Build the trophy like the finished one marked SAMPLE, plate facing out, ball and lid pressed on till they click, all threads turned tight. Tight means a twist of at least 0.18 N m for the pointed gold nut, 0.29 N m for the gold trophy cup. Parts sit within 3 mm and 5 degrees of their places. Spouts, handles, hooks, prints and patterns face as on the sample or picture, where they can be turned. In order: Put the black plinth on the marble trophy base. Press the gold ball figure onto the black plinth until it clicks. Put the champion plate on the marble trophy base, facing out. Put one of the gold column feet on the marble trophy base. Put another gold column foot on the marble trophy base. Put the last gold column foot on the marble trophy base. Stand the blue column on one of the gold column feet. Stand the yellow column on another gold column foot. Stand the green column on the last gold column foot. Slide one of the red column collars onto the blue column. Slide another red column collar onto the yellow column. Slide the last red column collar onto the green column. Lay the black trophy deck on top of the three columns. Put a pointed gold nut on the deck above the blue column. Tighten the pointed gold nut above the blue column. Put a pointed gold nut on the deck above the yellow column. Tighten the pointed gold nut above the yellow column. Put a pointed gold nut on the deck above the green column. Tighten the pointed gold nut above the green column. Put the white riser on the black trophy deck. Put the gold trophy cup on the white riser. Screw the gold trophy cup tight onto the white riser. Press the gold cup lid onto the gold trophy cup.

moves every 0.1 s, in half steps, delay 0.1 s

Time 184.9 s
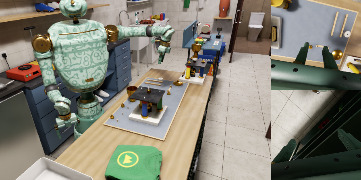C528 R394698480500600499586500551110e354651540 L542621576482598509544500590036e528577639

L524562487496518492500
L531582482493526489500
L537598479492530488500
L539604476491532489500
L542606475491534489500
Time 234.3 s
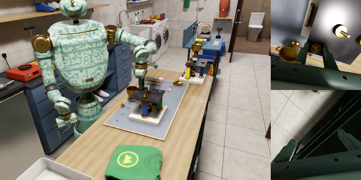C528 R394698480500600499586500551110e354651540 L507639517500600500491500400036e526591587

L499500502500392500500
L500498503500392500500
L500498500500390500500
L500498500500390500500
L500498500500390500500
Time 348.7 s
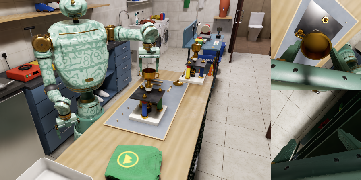C528 R394698480500600499586500551110e354651540 L517606504500600500400500507078e522572573

hold
L500500500500500500500
hold
hold
hold
L500500500
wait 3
L500500500500500500510
hold
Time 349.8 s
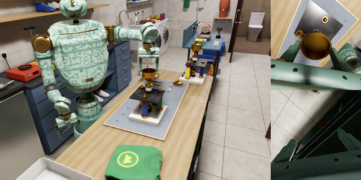C528 R394698480500600499586500551110e354651540 L517606504500600500400500508078e522572574

hold
L499486502500502500500
L499466502498502499460
L510462522498486499460
L531474553500462500460
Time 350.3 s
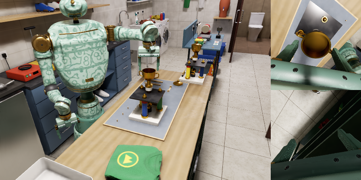C528 R394698480500600500586500551110e354651540 L517602504500600500400500508064e523569575

L549494575500442500485
L554510585500436500500
L552518587502434501500
L554520585502434501500
L554520585502432501500
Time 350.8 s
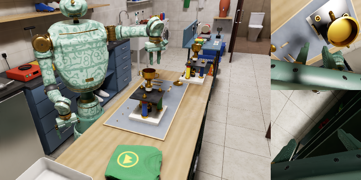C528 R394698480500600500586500551110e354651540 L528603523500600499408500461034e530567593

L554520588500434500500
L554520588500434500500
L554520585502434501500
L554520585502434501500
L554520585501434498500
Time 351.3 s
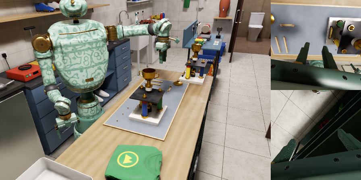C528 R394698480500600500586500551110e354651540 L543608545500600499448499415034e533569616

L554520585501434498500
L554520585500434500500
L552520587502434501500
L552520587502434501500
L554520585501434498500
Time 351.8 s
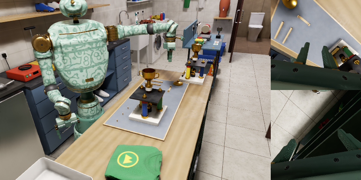C528 R394698480500600500586500551110e354651540 L558614570499600499513500401034e529572637

L554520585501434498500
L554520585500434500500
L554520585500434500500
L552522587501434498500
L552526587501434498500
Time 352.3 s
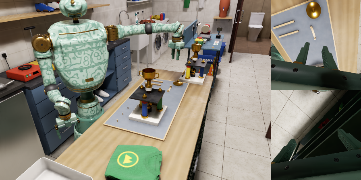C528 R394698480500600499586500551110e354651540 L573620593500600499568500427034e524573648

L547548574500442500500
L538582561500454500500
L524608539501470498500
L510622516
L502620501
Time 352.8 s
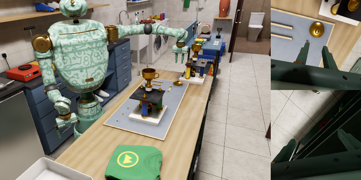C528 R394698480500600499586500551110e354651540 L583640609499600500592500462034e524575649

L500608497
L498584499
L498558499
L497530497
L497510497
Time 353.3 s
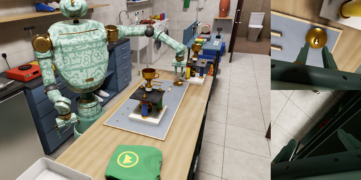C528 R394698480500600499586500551110e354651540 L583662609500600500592500462034e526578644

L498502499
hold
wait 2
L498498499
L500498497
hold
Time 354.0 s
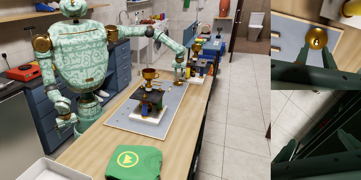C528 R394698480500600499586500551110e354651540 L583664609500600500592500461034e526578643

hold
L498502499
L498514499
L498528499
L500538500
L501540498
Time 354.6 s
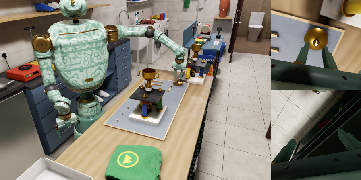C528 R394698480500600499586500551110e354651540 L583667608500600500592500461034e527580642

L500534500
L500526500
L499514502501500498500
hold
hold
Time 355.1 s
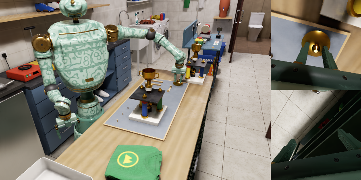C528 R394698480500600499586500551110e354651540 L583675608500600500592500461034e528583638

L500498500500500500474
hold
hold
hold
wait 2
L499480502
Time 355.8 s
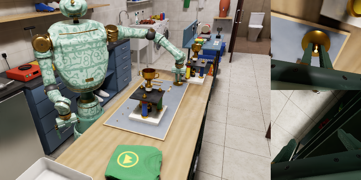C528 R394698480500600499586500551110e354651540 L583675608500600500592500461019e528583638

L499454502
L498420499
L495396496
L490386487
L481386470
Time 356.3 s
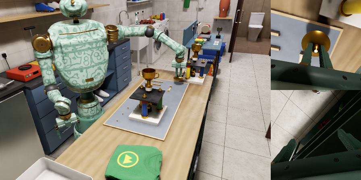C528 R394698480500600499586500551110e354651540 L583657607501600500592499461019e525576647

L466400445
L451418425
L443434412
L440444404
L437448402
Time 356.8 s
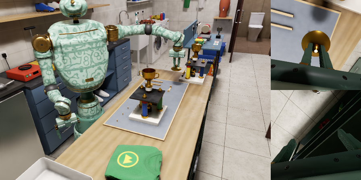C528 R394698480500600499586500551110e354651540 L573635593501600500592499461019e525574647

L437448402
L437448402499500502500
L437448402e522486437
L438448403
L438446403
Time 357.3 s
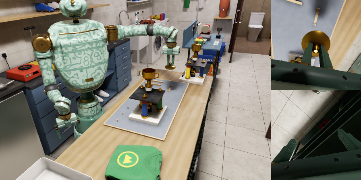C528 R394698480500600499586500551110e354651540 L557622567500600500592500461019e530573634

L437450404
L440450404
L440448404
L437448404
L437448404
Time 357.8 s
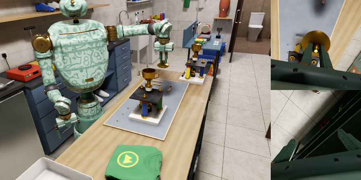C528 R394698480500600499586500551110e354651540 L541608541500600500592500461019e532567612

L438448406
L438448406
L440448407
L445452414
L453460429
